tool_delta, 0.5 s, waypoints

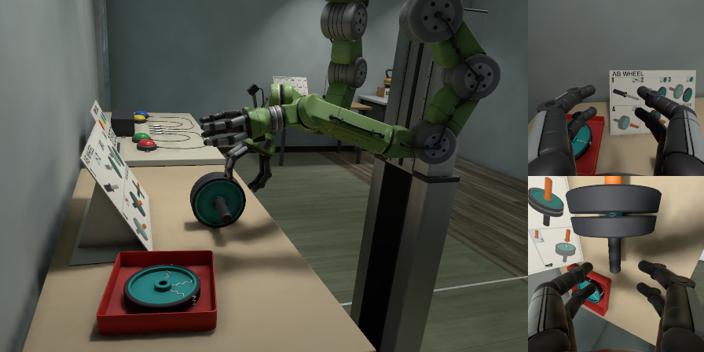R -38 367 1073, -39 89 -25, 85 45 27, 64, tips 18 -40 146, 18 40 147, -18 40 147, -18 -40 146. L -120 208 952, -96 20 -20, -20 -1 98, 59, tips 18 37 146, 18 -37 146, -18 -37 146, -18 38 147. Base. Camera 536, 2 31 95, 100 -7 0

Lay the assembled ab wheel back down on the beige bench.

R497500492499501500501t500499500i500501500m500501500r500499500 L500500500500500500501t500500500i500500500m500500500r500500500 B500500500
